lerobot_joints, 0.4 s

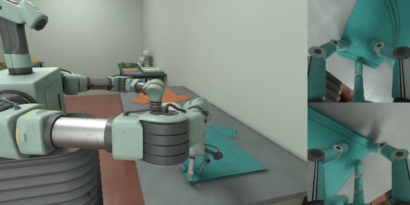R joints 94 27 -102 84 -114 96 27, 560 -145 22, -1 0 -100, -100 1 1, 45, tips 0 -31 147, 26 15 146, -27 15 146. L joints 79 33 -79 102 -138 119 27, 493 145 22, -1 0 -100, 100 -1 -1, 45, tips 0 31 147, 26 -15 146, -26 -15 146. Torso joints 262. Base. Camera 293 -645 473, 22 92 -32, 97 -23 2
{"right_j1.pos": 94.1, "right_j2.pos": 27.0, "right_j3.pos": -101.9, "right_j4.pos": 84.0, "right_j5.pos": -114.4, "right_j6.pos": 96.4, "right_j7.pos": 27.4, "right_grip.pos": 32, "right_thumb_x.pos": 0.0, "right_thumb_y.pos": -31.0, "right_thumb_z.pos": 146.7, "right_index_x.pos": 26.1, "right_index_y.pos": 14.9, "right_index_z.pos": 146.2, "right_middle_x.pos": -26.8, "right_middle_y.pos": 15.1, "right_middle_z.pos": 146.4, "left_j1.pos": 79.3, "left_j2.pos": 32.9, "left_j3.pos": -79.3, "left_j4.pos": 102.4, "left_j5.pos": -138.3, "left_j6.pos": 119.2, "left_j7.pos": 27.3, "left_grip.pos": 32, "left_thumb_x.pos": 0.0, "left_thumb_y.pos": 30.9, "left_thumb_z.pos": 146.6, "left_index_x.pos": 26.4, "left_index_y.pos": -15.4, "left_index_z.pos": 146.4, "left_middle_x.pos": -26.5, "left_middle_y.pos": -15.3, "left_middle_z.pos": 146.4, "t1.pos": 262.4, "forward.pos": 0.0, "left.pos": 0.0, "turn_left.pos": 0.0}

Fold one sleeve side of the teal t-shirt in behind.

{"right_j1.pos": 93.4, "right_j2.pos": 27.0, "right_j3.pos": -102.0, "right_j4.pos": 83.9, "right_j5.pos": -114.7, "right_j6.pos": 95.8, "right_j7.pos": 27.6, "right_grip.pos": 32, "right_thumb_x.pos": 0.0, "right_thumb_y.pos": -31.4, "right_thumb_z.pos": 146.2, "right_index_x.pos": 26.4, "right_index_y.pos": 15.1, "right_index_z.pos": 146.3, "right_middle_x.pos": -26.4, "right_middle_y.pos": 15.2, "right_middle_z.pos": 146.3, "left_j1.pos": 78.7, "left_j2.pos": 33.0, "left_j3.pos": -79.4, "left_j4.pos": 102.2, "left_j5.pos": -138.5, "left_j6.pos": 118.7, "left_j7.pos": 27.3, "left_grip.pos": 32, "left_thumb_x.pos": 0.0, "left_thumb_y.pos": 31.1, "left_thumb_z.pos": 146.7, "left_index_x.pos": 26.5, "left_index_y.pos": -15.6, "left_index_z.pos": 146.3, "left_middle_x.pos": -26.5, "left_middle_y.pos": -15.6, "left_middle_z.pos": 146.3, "t1.pos": 262.4, "forward.pos": 0.0, "left.pos": -0.1, "turn_left.pos": 0.0}
